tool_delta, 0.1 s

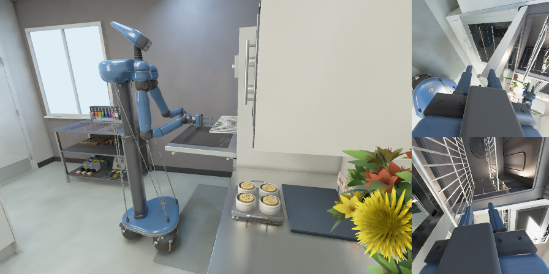R 32 371 1586, 96 1 -28, 0 -100 -3, 36. L -165 556 2300, 64 57 -52, 30 -81 -51, 38. Base. Camera 663, -1 30 95, 100 2 0

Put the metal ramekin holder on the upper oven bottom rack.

R495517527501501500500 L527545514521494505500 B500500500
